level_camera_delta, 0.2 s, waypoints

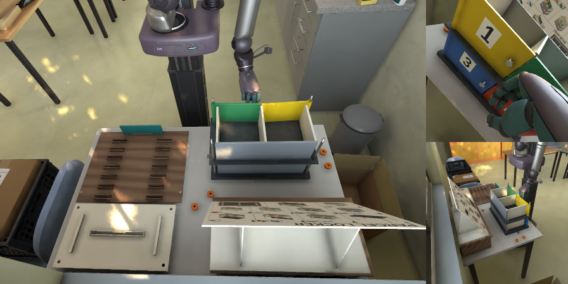R 120 770 747, 0 100 0, 25 0 -97, 14, tips 15 33 124, 24 61 125, 6 61 125, -10 41 66, -21 39 60. Base. Camera 917, -5 82 57, 100 6 0

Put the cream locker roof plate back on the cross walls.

R500479500500500500501t500500500i500501501m500500500r500500500l501500499 B500500500
